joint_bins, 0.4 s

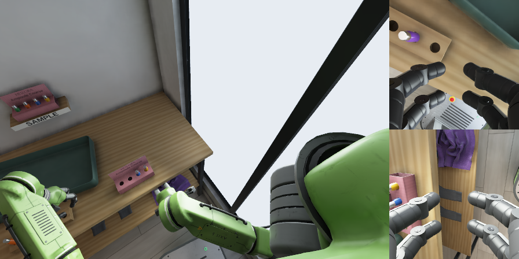R joints -51 -43 41 114 128 110 1, 325 -11 115, 44 9 -89, -88 -17 -45, 30, tips 19 -23 146, 18 23 147, -18 23 146, -18 -23 147. L joints 21 -27 67 70 134 125 -120, 450 348 121, 14 9 -99, 58 -81 1, 19, tips 18 17 147, 18 -18 147, -18 -18 146, -18 18 146. Torso joints 769. Base. Camera 100 -30 808, 56 -25 -79, -40 -92 0

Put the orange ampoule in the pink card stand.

128 128 128 128 128 128 128 61 128 128 128 128 128 128 128 128 128 128 128 128 176 155 118 103 145 114 90 39 128 128 128 128 128 128 128 128 128 128 128 128 128 128 128 128
